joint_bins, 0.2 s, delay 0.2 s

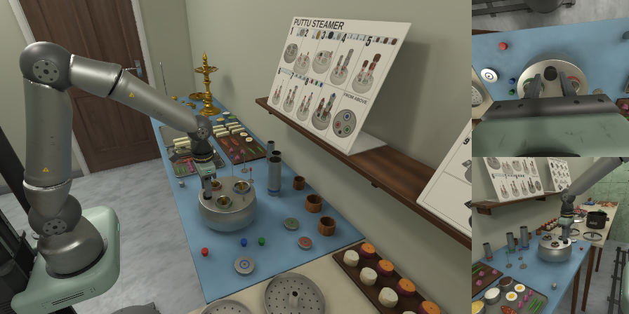R joints -7 12 -5 118 1 50 1, 456 17 979, 0 0 -100, 0 100 0, 38. Torso joints 493. Base. Camera 320 -647 1510, 30 80 -52, 93 -37 -4

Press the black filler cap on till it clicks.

128 128 128 128 128 128 128 0 128 128 128 128
